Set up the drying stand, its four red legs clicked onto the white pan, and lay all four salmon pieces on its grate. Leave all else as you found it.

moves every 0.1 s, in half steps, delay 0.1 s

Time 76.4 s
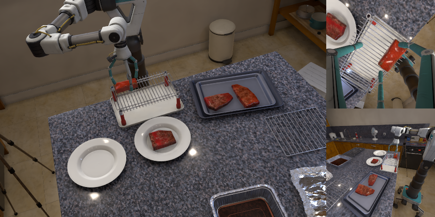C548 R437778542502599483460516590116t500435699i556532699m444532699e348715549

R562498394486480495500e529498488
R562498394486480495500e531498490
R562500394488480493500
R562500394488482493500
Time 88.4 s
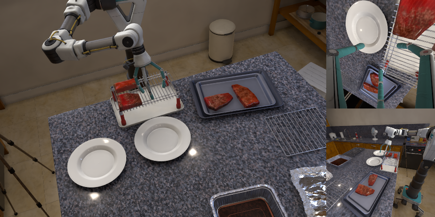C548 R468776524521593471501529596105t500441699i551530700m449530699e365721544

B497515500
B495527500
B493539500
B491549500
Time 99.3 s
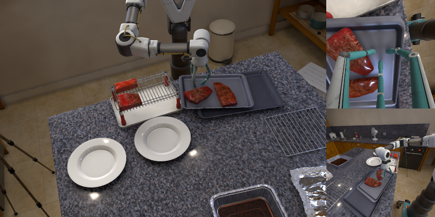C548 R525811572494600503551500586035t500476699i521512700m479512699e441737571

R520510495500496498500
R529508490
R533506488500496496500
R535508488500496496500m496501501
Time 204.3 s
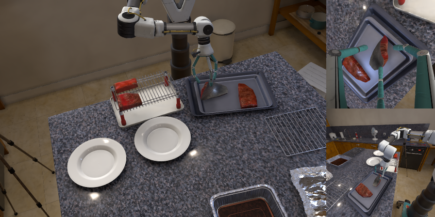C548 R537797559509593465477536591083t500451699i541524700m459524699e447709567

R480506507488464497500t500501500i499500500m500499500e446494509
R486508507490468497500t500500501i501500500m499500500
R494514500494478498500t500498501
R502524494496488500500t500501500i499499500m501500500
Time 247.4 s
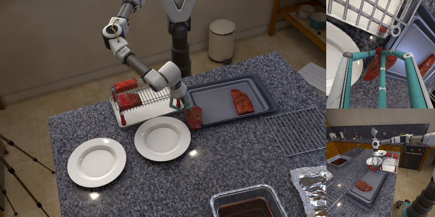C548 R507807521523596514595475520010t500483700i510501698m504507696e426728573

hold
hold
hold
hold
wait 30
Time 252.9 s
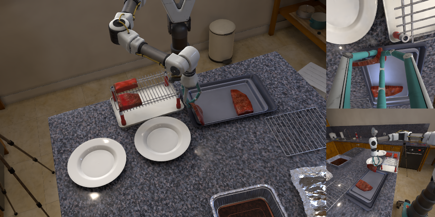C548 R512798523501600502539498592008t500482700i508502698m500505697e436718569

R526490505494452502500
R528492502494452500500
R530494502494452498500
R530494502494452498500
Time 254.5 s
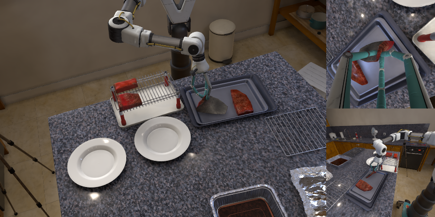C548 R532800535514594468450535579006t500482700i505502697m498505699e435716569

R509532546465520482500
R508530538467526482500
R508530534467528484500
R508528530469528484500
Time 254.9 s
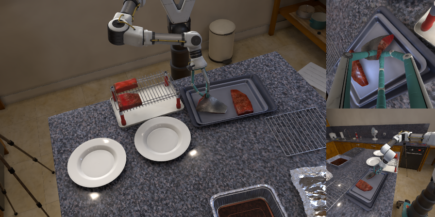C548 R533805542519583447462556574006t500482700i505502697m498505699e435720569

R508526528471526486500
R505520522477520487500
R505514516483516491500
R503506510490508495500
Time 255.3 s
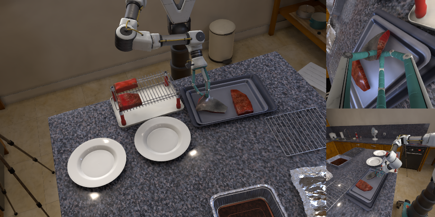C548 R534810546517570430481572567007t500482700i506502697m498505699e443731569

hold
hold
hold
R504498498500500498500
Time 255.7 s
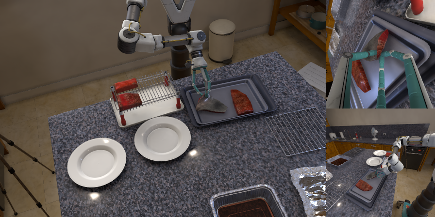C548 R534810546516567428484574565007t500482700i506502697m498505699e443732569

R504496496t500509497i494498498m505493496
R504496492500500496500t500503499i504503501m493500500
R504496492500498494500t500499500i511507502m486504501
R503498488502498494500t500499500i512506502m485504501
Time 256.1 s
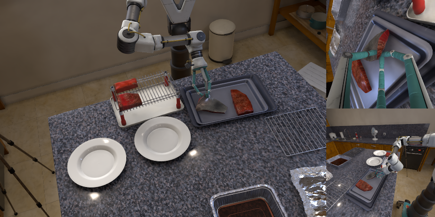C548 R535810545518567428485574565013t500481700i508506698m494507698e442732569

R503500486502498494500t500499500i512505502m485504502
R503504482502498494500i504502501m490502501
R505506480502498494500m494501500
R503506478502496494500i499499500
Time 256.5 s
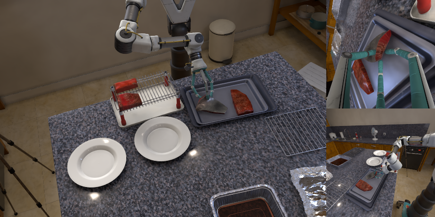C548 R535811542521567429487574566031t500480700i519511700m479511700e439732570

R501506476502496494500m499499500
R501504476502496494500m501499500
R499504476502498494500t500505499i495497498m504499499
R499504474502498494500t500509497i489494496m511495497
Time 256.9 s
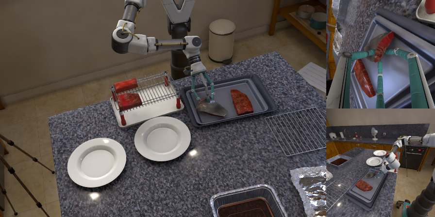C548 R536812537525567430488574566031t500480700i517510699m477511700e435733571

R499504474t500514496i485491495m517492495e480494503
R497502476502498496500t500512496e482492503
R497502478502498496500e482492503
R497502484t500509498i492492497m511494497
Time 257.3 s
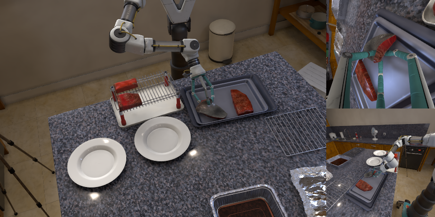C548 R536812534528567431490573567024t500483699i512510698m481511699e433732571

Rt500506499i495493498m508495498
Rt500505499i496494499m507496498
Rt500505499i498495499m505497498
Rt500504499i499496499m504498498
R500498502t500503500i500496500m504498499
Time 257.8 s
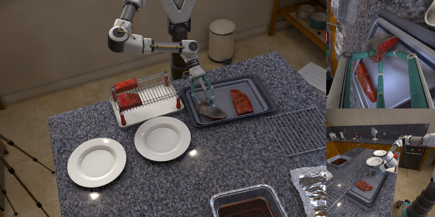C548 R535812532529567432490573567027t500481700i513511699m479512699e431731572

Rt500503499
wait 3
Rt500501500i501498500m503499499
Rt500494500i507501500m498501499
Rt500489500i512504501m495503500
Rt500489500i513505501m495504500
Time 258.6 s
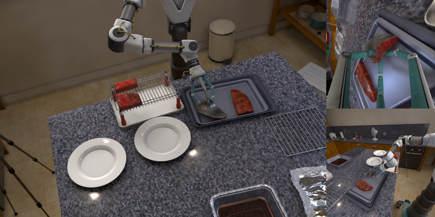C548 R535812532529567432490573567033t500478699i516511699m477513699e431731572

R502498502i511504500m496503500
Ri508503500m498502500
Ri505501500
hold
R500498498498500502500
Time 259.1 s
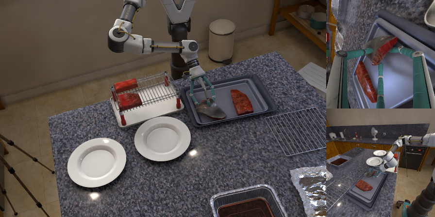C548 R535812532529567431490573567052t500469699i529517699m472517699e432731572

R498498494498502504500
R498498492498502506500i501500500
R500498494498502506500i501499501m501499500
R500498496498502504500
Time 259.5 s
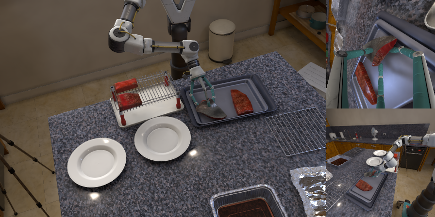C548 R535812531527567431489574567053t500469699i528517699m471517699e433731571

Rm502498500
Ri501498500
Rm503498500
hold
Rt500501500i500497500
R502496498t500505500i496496500m505497500
R506496494
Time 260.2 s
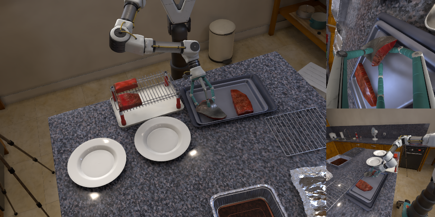C548 R535812531526567430489574567050t500469699i527517700m472516700e433731571

R507496488t500505500i495496500
R509498485t500504500i495496499m505497499
R507500482
R505502482t500503500i495495499m505497499
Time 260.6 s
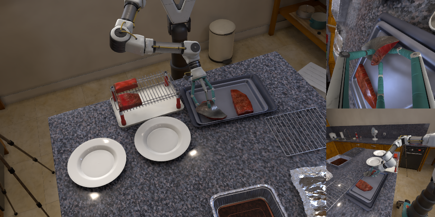C548 R535812528526567430489574567041t500476699i523516700m475514700e434731571

R503502486t500505500m505498500
Rm504498500
R502500498t500505500i497494500
R500500500t500506500m504497500
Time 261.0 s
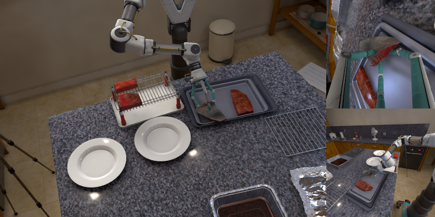C548 R535813526525567430489574567035t500479700i521516700m479513700e434731571

Ri501497500m504497500
R500500500t500502499
Rm506496499
hold
Rm506496499
Rt500502499m506496499
hold
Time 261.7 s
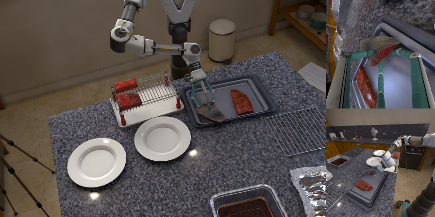C548 R535813526526567430489574567033t500478700i521516700m482511700e434731571

Rt500501500m505496500
Rm505496499
Rm506495499
R500500496m506495499
R498498492t500502499m506495499
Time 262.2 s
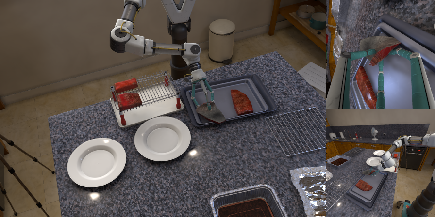C548 R535813526526567430489574567031t500477700i521516700m487509700e434731571

R498498492m506495499
Rm507495499
R500498498t500502500
Rt500501500m507495499
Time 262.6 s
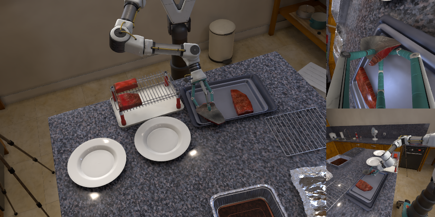C548 R535813525526567430489574567029t500476700i521516700m489508701e433731571

Rt500506498i496494498m508494496
Rt500511497i490490497m513491494
Rt500515495i486487495m518488491
R500498500498498502500t500514496
Rm515489493
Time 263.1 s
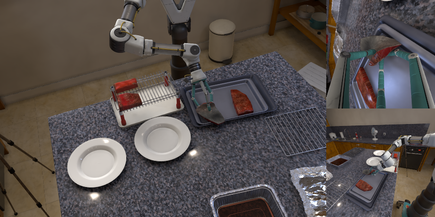C548 R535813525526567430489574566018t500478699i512511697m495507699e433731571

hold
R500498502500500500500
hold
Ri495493498
Rt500513497
R501498514500496500500
R500496528502492498500e482492503
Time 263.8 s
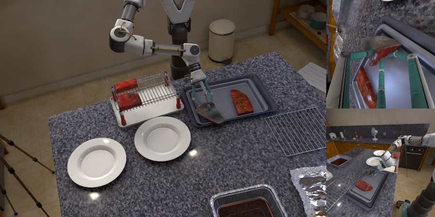C548 R535813525526567430488574566016t500479699i509510696m496507699e433731571

R500496538504488496500m513488494e472490506
R498494542504486494500i496493498e468490508
R498496544504486496500t500513497
R497496544504486496500
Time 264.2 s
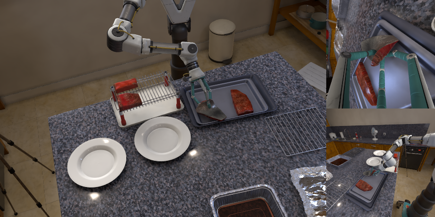C548 R535812530532567433486573566014t500479699i509509696m498507699e430730572

R495496544504486496500i495494498
R495496544504486496500t500513496m510487494
R498498544502486496500t500514496
R506498542502488496500
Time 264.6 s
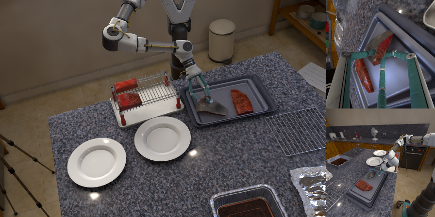C548 R535812537539567437483572567013t500480699i509507696m501507698e424730574

R512498539502490496500i494495498e490500505
R518496535502492496500
R520496529
R522496529502496498500
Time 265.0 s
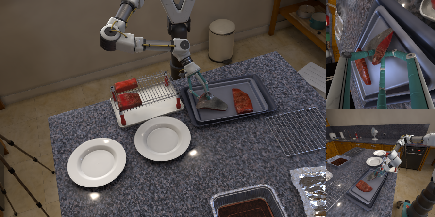C548 R536812545545567441480572566013t500480699i510507697m502507698e422731574

R524496527502496498500
R526496527502496498500
R528496528500496498500
R530496528500496498500
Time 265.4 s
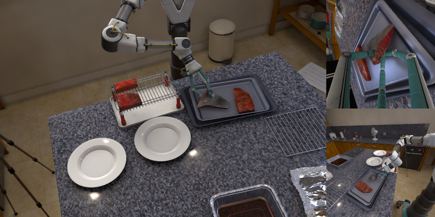C548 R539812548547567442480572567013t500480699i510507697m502507698e424732574

R530496528500496498500e514504495
R530496526500496498500e516504495
R527498522500496498500i493495497e512502495
R527498522
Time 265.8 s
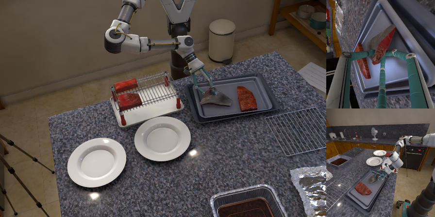C548 R544812552549566443480572567013t500480699i510507697m502507698e428733573

R529496524500496498500
R532496526
R530496526502496498500
R529496524
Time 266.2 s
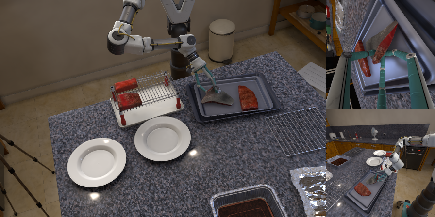C548 R548812555550566444479572566013t500480699i511507697m502506698e431735572

R523496519500498498500
hold
hold
hold
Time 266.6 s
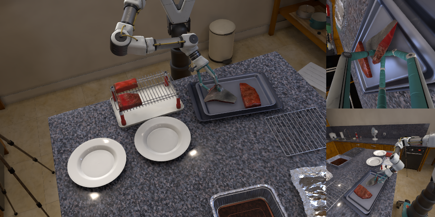C548 R551812558551566445480572567013t500480699i511507697m502506697e434737572

hold
hold
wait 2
R512498503
R522498501
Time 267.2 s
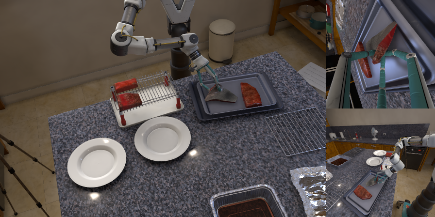C548 R551812558551566445480572567013t500480699i511507697m502506698e434737572

R528496500500498498500e516494495
R532496500502498498500e518494495
R532496500
R532496500504500498500
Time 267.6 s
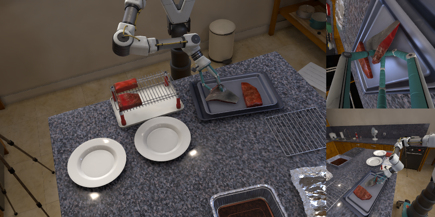C548 R555812558552566445480572567013t500481699i511507697m502506698e437736571

R532496500504500496500
R530496498504500494500
R528498498506500492500
R528496498508500492500
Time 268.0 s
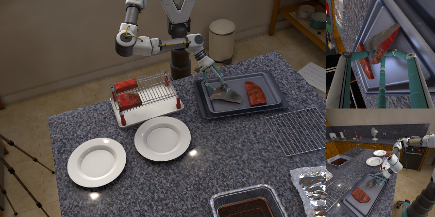C548 R560812557553566447482570569013t500481699i511507697m502507698e440738571

R528496500509500489500
R530496500511500487500
R528498500513502483500e490510505
R528498500515502483500
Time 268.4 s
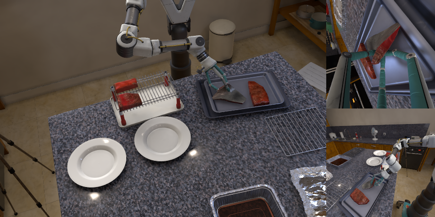C548 R564812557557565450487567573013t500481699i511507697m502507698e440740571

R524498501513500483500
R522496501511500485500
hold
hold
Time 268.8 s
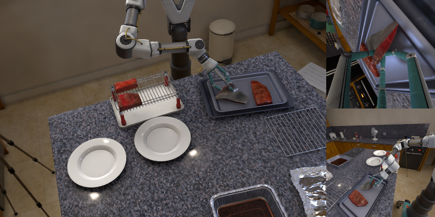C548 R568812557563563455494562578013t500481699i511507697m502507698e439742572

hold
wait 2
R504500502500500498500
R504500502500500496500
R504502502500500494500
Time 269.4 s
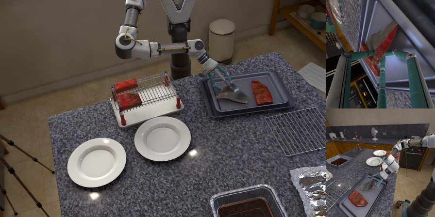C548 R569812557564563455495561579013t500481699i511506697m502507698e438743573

R502500502498500492500
R502500502
R502500502498498494500
R504502502500498494500
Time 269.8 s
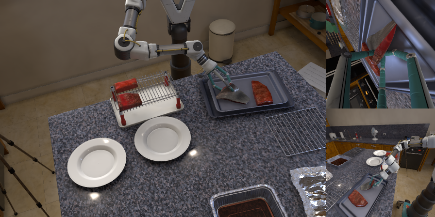C548 R568812557566560455498562578013t500481699i511506697m502507698e436745574

R502502502500500492500
R502502502498500492500
R502502504498500494500
R502500504498500494500
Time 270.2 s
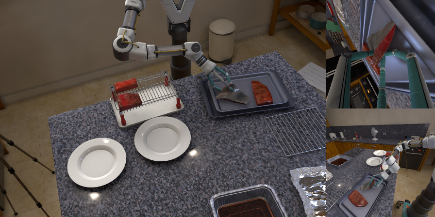C548 R568813557569557454500563578013t500480699i511506697m502506698e434748575

R504502502500500494500
R504504502500500492500
R504504502500500492500e477536521
R502504504498500494500e472554532
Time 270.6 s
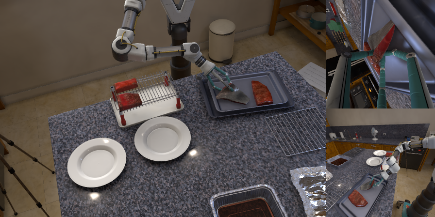C548 R568812557570554454502563578012t500480699i511505697m502506698e432751577

R502506502498500494500e472558536
Re476548531
hold
hold
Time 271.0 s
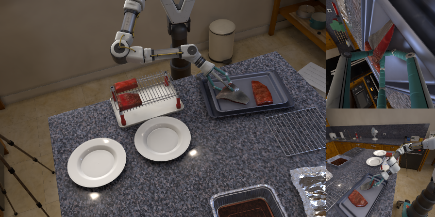C548 R568812557571552454504563577012t500480699i510505697m502506698e430757581

R502506500
hold
hold
R502506504500496496500t500515496i491496497m510487494
R502508506500492496500m511487494
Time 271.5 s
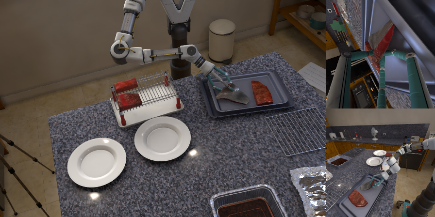C548 R568812557572552454504563577012t500480699i510505697m502506698e429759582

R502508508500488496500
R504508508500488498500t500516495i491496496
R504508508500486498500t500517495i491496496m512487493
R503508510500486498500e482498505
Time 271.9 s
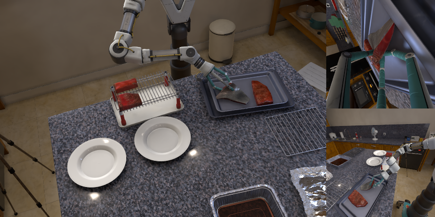C548 R569812558575552458499563577011t500480699i509504697m501505698e428756581

R503508510500486498500e480502509
R501508510500486498500e482502509
R503508510500486498500e484492503
R503508512500486498500e486486497
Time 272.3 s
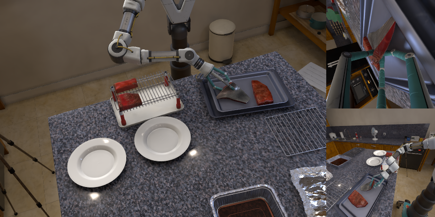C548 R570813560577552463494563577010t500480699i509504697m501505698e427756581

R503508512500486498500e490482495
R501508512500486498500e490476493
R501508512500486498500e490474493
R501508512500484498500e491472490
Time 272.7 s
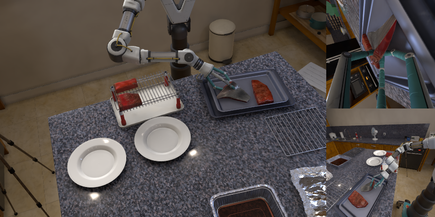C548 R570813562579552468489563576010t500480699i509503697m501505698e426752580

R501508512500484496500e493472490
R501508510500486496500
R500508508i491497496
R500508506500492498500
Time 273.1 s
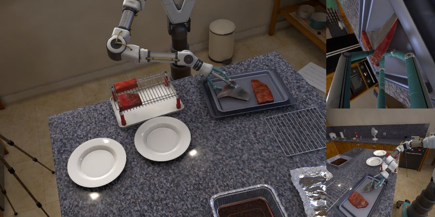C548 R570813563581552473484564576010t500480699i509503697m501505698e427748578

hold
hold
hold
hold
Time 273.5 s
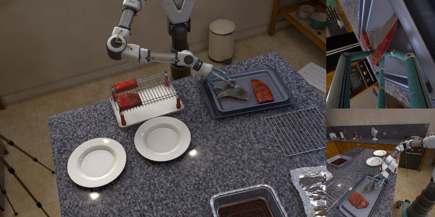C548 R570813563581552474483564575010t500480699i509503697m501505698e427747577

hold
hold
hold
hold
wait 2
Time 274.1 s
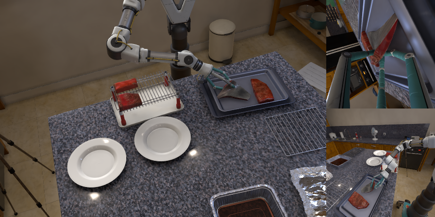C548 R570813563582552475483563575010t500480699i508504697m501505698e427747577

hold
hold
hold
hold
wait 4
